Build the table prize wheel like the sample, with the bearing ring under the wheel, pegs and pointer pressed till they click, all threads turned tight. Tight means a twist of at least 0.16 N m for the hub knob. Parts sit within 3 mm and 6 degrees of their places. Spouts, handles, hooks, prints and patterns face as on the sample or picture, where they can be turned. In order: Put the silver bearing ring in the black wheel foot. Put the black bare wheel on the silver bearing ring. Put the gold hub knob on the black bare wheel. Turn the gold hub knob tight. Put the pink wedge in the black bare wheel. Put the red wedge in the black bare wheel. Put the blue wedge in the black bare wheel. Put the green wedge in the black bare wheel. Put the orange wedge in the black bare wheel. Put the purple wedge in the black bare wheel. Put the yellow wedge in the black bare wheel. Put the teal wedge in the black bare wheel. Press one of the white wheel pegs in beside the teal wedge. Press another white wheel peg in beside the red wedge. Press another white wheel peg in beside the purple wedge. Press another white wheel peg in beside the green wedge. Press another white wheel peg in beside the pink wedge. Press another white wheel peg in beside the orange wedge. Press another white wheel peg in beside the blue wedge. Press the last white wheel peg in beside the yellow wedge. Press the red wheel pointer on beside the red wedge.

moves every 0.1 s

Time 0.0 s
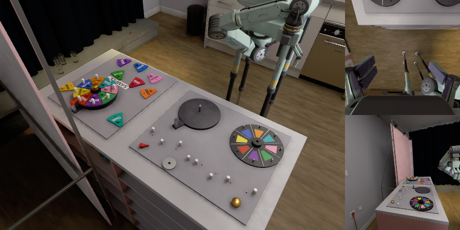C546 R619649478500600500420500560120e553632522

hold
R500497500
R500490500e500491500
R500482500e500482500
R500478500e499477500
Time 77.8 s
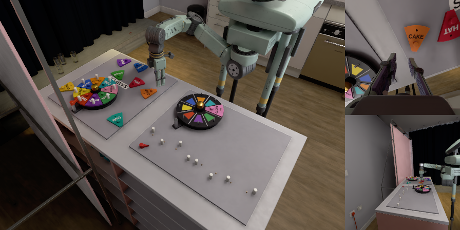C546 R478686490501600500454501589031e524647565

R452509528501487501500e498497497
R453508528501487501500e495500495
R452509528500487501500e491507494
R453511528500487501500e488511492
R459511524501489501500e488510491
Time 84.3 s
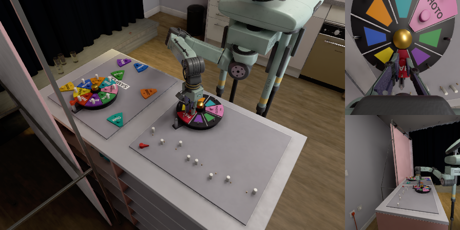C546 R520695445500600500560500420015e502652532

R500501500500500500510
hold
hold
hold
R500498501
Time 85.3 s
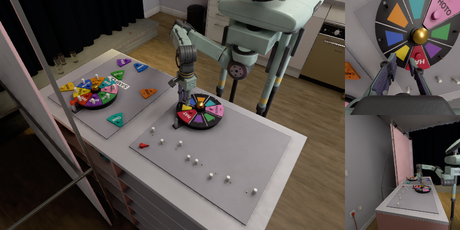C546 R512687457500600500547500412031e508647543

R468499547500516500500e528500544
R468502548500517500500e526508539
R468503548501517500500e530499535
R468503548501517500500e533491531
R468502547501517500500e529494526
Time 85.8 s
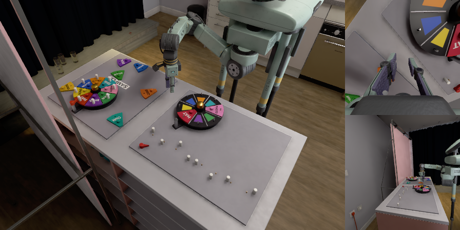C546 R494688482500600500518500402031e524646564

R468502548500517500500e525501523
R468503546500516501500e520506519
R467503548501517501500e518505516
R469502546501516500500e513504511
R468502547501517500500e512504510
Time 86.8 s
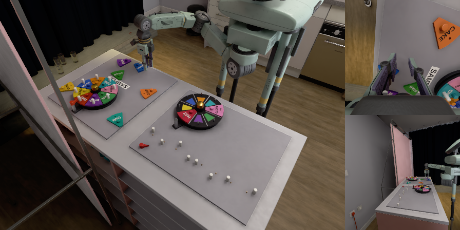C546 R460691532500600499458500409031e537650576

R468503546501516500500e494502496
R468503545501516501500e490502494
R471505541501515501500e488503493
R476507533501512501500e488503493
R483510523500509501500e492505496
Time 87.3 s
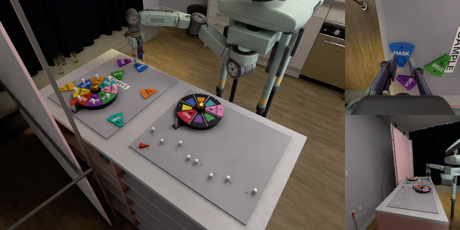C546 R446694554501600500436500423031e532652573

R489512514500505501500e494505498
R495508505501502501500
R498503501
hold
R500500499500500500500
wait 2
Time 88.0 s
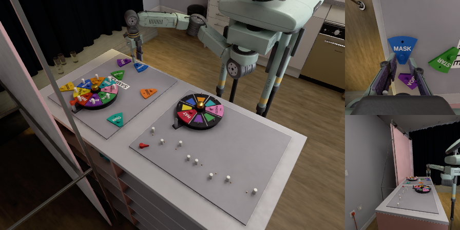C546 R444697556500600500434500425031e531653573

hold
R500509500
R500516500
R500519500
R499514500500500500470
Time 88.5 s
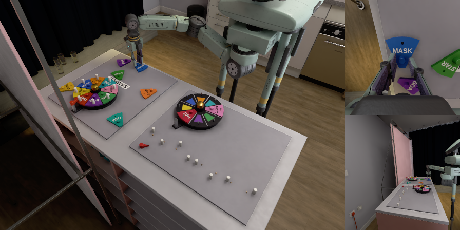C546 R444703556500600500434500425031e531656574

R500508499
R500503499
R500500500
hold
hold
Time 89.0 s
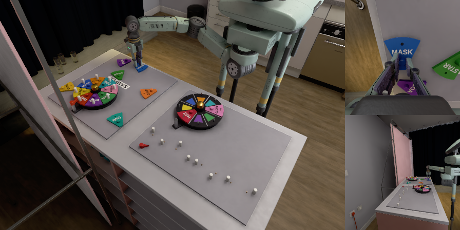C546 R444704556500600500434500425016e531657574

hold
hold
R501498499500501500500
R505492494500507500500
R511485487500514500500e506489502
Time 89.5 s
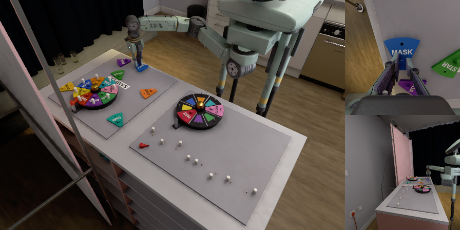C546 R445702554500600500429500430015e532657574

R521483475500525500500e513485505
R530486465499536500500e516485507
R535489460499543500500e518485507
R536491458499545499500e516484505
R537493457499545499500e514482502
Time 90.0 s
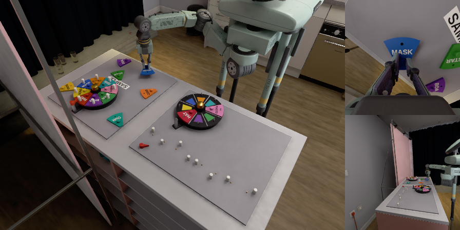C546 R461695535499600501400499491015e540648577

R536494457499544499500e513480500
R537494457499545499500e508489500
R536492457499545499500e504492499
R536493458499545499500e500498499
R536493457499545499500e497497497
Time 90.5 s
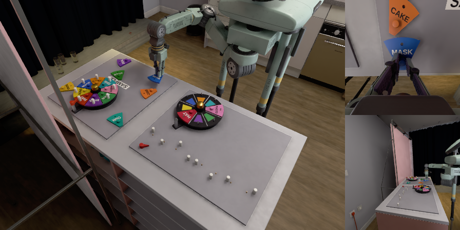C546 R481692513499600501426499567015e544642577

R536493457499545499500e493499496
R536493457499544499500e490498494
R536493457499544500500e486500492
R536493457499545500500e483499489
R537493456499546499500e479497485
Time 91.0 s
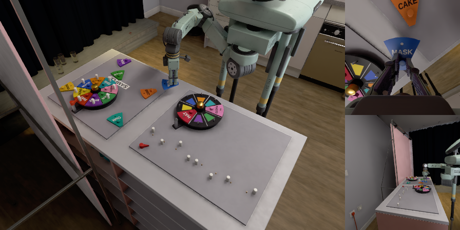C546 R500688491499600501498499600015e539640573

R536493456499545499500e476496481
R535493457499544499500e474495477
R536494457499544499500e474493474
R533496462499540500500e473497473
R527500468499534500500e476499475
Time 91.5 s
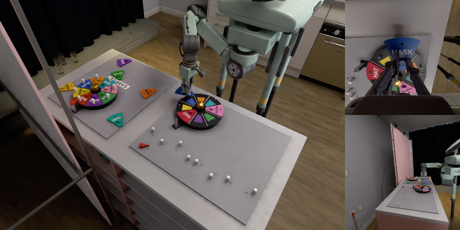C546 R519686470499600501567500574015e526637561

R519505477499524499500e480503481
R512509485499516499500e484508487
R505507493e490509494
R502503498500502500500
R500500500
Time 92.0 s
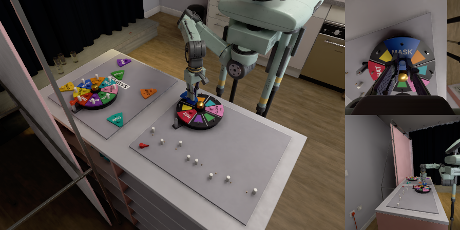C546 R523688465500600500581500559015e519639555

hold
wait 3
R499501500500502500500
R499502500500503500500
R499505500
R500508500500501500500
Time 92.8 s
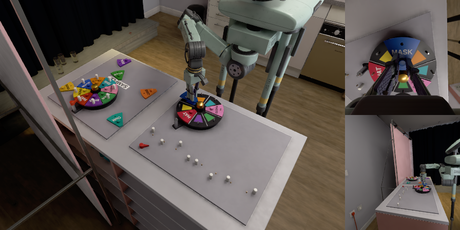C546 R523689465500600500582500557015e519639555

R500511500
R500512500
R500510500
R500508500
R500505500
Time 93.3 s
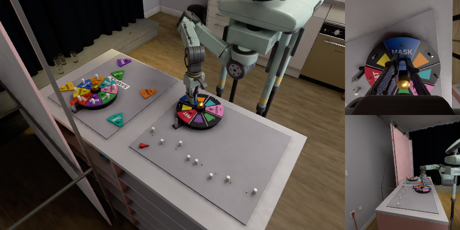C546 R523695465500600500582500557015e518641555

hold
hold
R500500500500500500510
hold
hold
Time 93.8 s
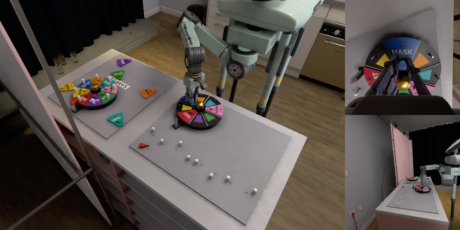C546 R523695465500600500582500557022e518641555

hold
R499495501
R498484502
R489476507500501500500
R475474515500502500500
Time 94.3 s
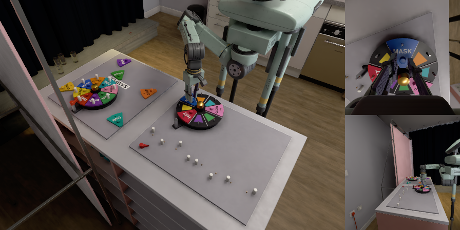C546 R521690466500600500583500556026e520640556

R464481523500503500505
R458491527500503500500
R455499528500503500500e509511514
R455503528500503500500e508510512
R454504529501503501500
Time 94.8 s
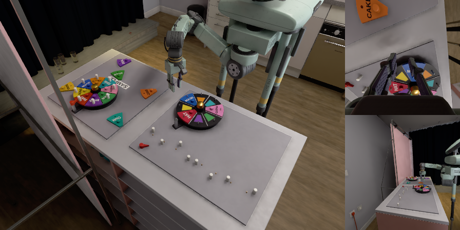C546 R499685479501600499586500552031e524645564

R455504528501503501500e504507507
R454505529501503501500e508494505
R455505528500503501500e507492503
R455504529500503501500e501499500
R455505528500503501500e496505498
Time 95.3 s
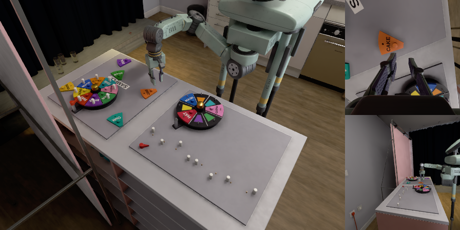C546 R475687494501600499588500547031e527646566

R453505529501503501500e492505495
R454504528501503501500e490505493
R455504527500503501500e489506492
R455505528500503501500e488505490
R454505528501503501500e487504487
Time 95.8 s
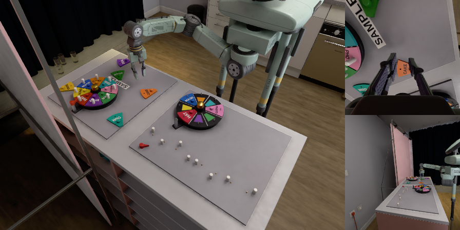C546 R451689509501600499591499542031e521649562

R454505528501503501500e484503483
R454504527501503501500e483504480
R454505527501503502500e480504476
R458507525500503502500e480504475
R463508522500503501500
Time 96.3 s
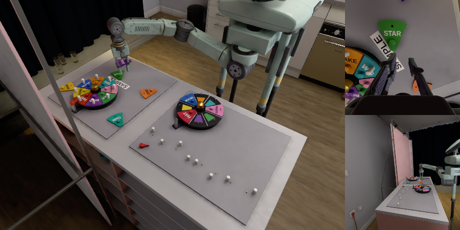C546 R428692524501600499593499537031e511651551

R472509516
R482512509
R490511505
R495506501
hold
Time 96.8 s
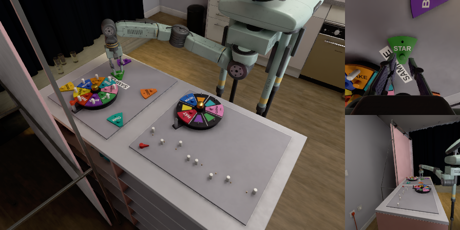C546 R419697529501600499594499535031e506654543

hold
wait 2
R500500500
hold
hold
R500508500500501500500
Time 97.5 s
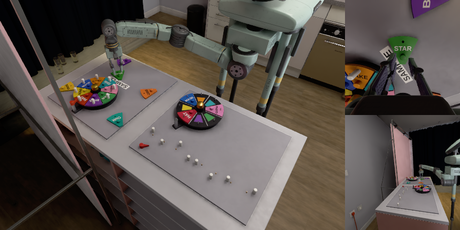C546 R419697529500600500594500535031e506654543

R501516500
R501518500
R500514500500500500470
R500509499
hold
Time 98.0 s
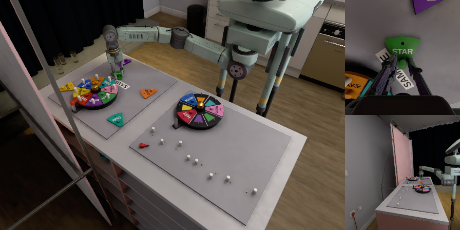C546 R419704529500600500594500534023e507658546

hold
hold
hold
hold
hold
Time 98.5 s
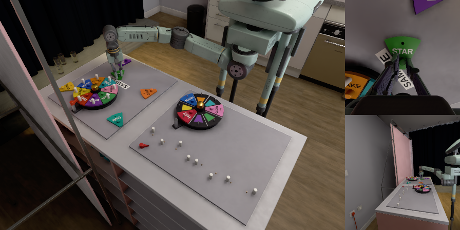C546 R419704529500600500594500534016e507658546

R501498500500499500500
R506492496500495500500
R514485490500489500500
R526482481500479500500e515487519
R537484473500470500500
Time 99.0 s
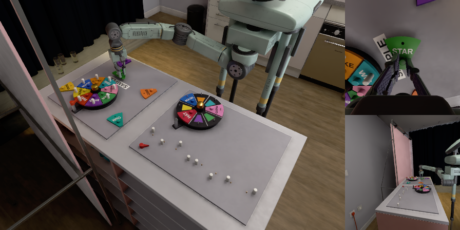C546 R427698523499600500584500555016e510655551

R543488469500465500500
R544491467500464499500e517497520
R545492466500463498500e514497515
R545492467500463498500e511498512
R545492467499462499500e511493510
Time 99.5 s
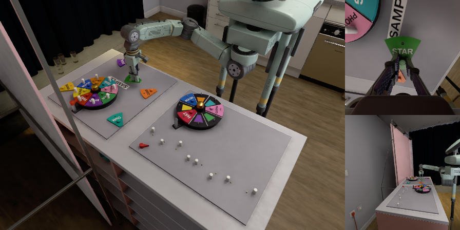C546 R451693506499600501533500594016e519652561

R545492467499463499500e511487507
R546492466500463498500e508489504
R545492466500462499500e503495501
R545492466500462499500e499500499
R545492466500462499500e496502497
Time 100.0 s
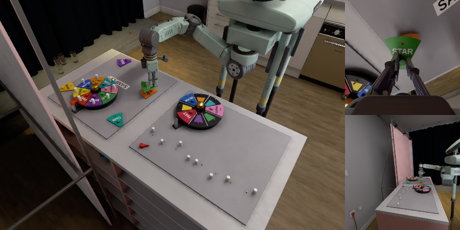C546 R474689489499600501466499594016e522648563

R544492467500463499500e497493494
R544492467500463499500e499485492
R544492467499464498500e495489489
R545492466499463498500e488498485
R544492466500463499500e483501481
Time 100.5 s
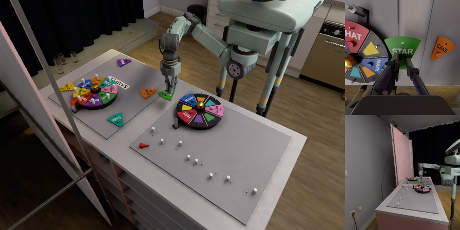C546 R498685472500600500415499553016e520644559

R544492466500463500500e481501477
R545491466500462499500e479500473
R545492467500463499500e479500469
R545492467500463499500e478499463
R543493467499464499500e480498460
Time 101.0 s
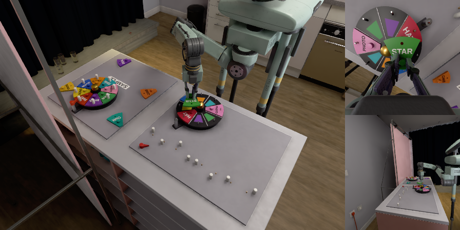C546 R522680455499600501401499488016e510644543

R543496467499464499500e480499456
R541501469500466499500e482500455
R533509476500473499500e486503463
R523515483500481499500
R512518490499490500500
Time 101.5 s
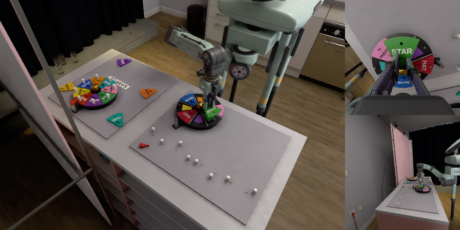C546 R539684443500600501418500443016e502644523

R505518496499496500500
R502512499
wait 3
R499500500
hold
hold
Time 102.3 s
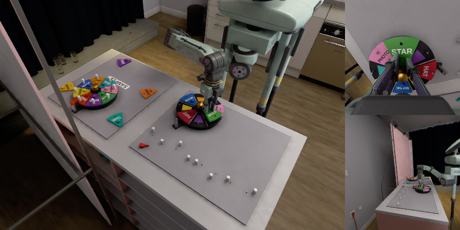C546 R539688442500600500419500441016e500647522

hold
R500501500500501500500
R500502500500502500500
R500504500500503500500
R501506500500503500500
R501510500
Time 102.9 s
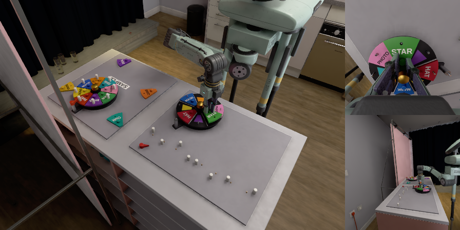C546 R540690442500600500417500445016e500647522

R500512500
R500512500
R500510500
R500506500e500501502
Re501498502
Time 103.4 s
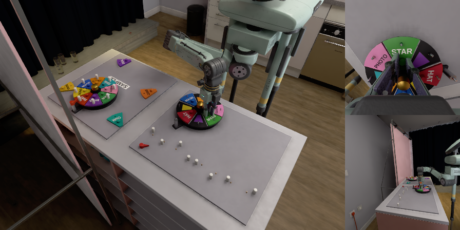C546 R539695442500600500417500445016e500650522

hold
hold
R500501501500500500510
hold
hold
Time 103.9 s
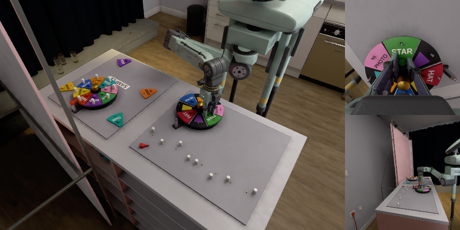C546 R539695443500600500417500444024e500649523

hold
R500493500
R499482500
R494470504500497500500
R484461512500491500500e509486516
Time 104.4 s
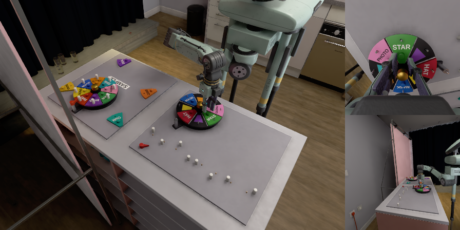C546 R538686444500600500419500442026e501647523

R473467520500485500504e514486531
R464481528500479500500e518492542
R458496533500475500500e521498548
R455505535500474500500e523501547
R455510535501474500500e521504540
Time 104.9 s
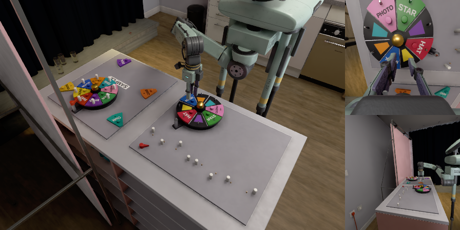C546 R517681459501600499448500415030e510644544

R456511534501474500500e522502535
R455511534500473501500e521503531
R456511534500474501500e520502527
R456511534500474501500e515507522
R456511534500474501500e514504517
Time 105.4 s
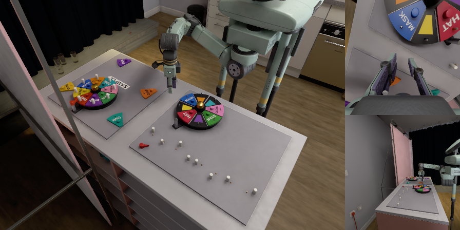C546 R494686477501600499493499400030e520647560

R455511534500474501500e511506514
R455512534501474501500e510501511
R459512531501476501500e506504508
R464513527500479501500e502510506
R473514521500484501500
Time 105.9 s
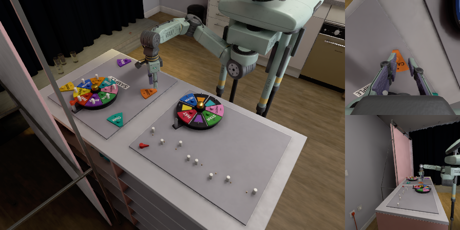C546 R473693493501600499535499406030e524650565

R482516513500490501500
R491513506501495501500
hold
R499501500500499501500
hold
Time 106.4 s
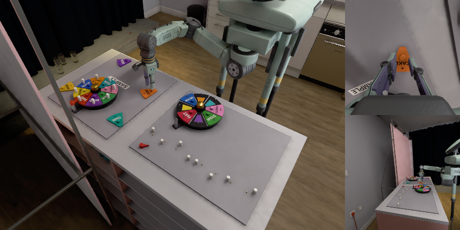C546 R469697496500600500542500409030e523654566

R500500500500500500500
hold
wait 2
R500509499
R500516499
R500518499e500507502
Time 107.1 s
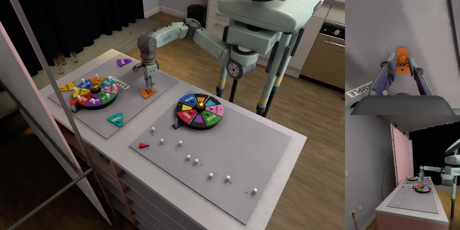C546 R469700495500600500542500409030e523656566

R500514500500500500470e501504502
R500508500
hold
R500501500
hold
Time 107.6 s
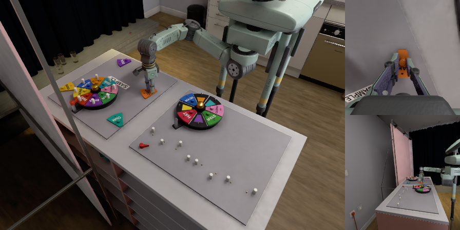C546 R469704495500600500542500409016e523657567

hold
hold
hold
R501498500500501500500
R504489498500504500500
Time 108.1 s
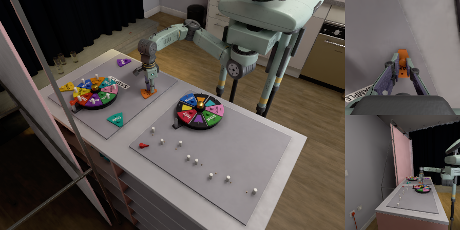C546 R469704495500600500541500409015e523657567

R510479495500510500500
R525473489500524500500e508476500
R539474482500537500500e512470501
R547479479500545500500e514468500
R550485478500549499500e516467499
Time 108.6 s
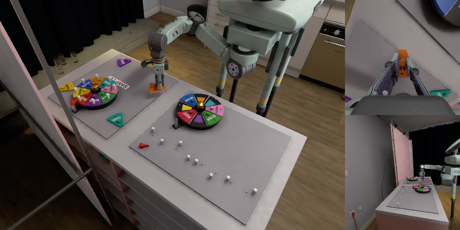C546 R484692489499600500494500400015e527645567

R551488477499549499500e510479498
R550489477499549499500e503490497
R549489477499548499500e495498495
R549489478500548499500e494494492
R548490478500547499500e490496489
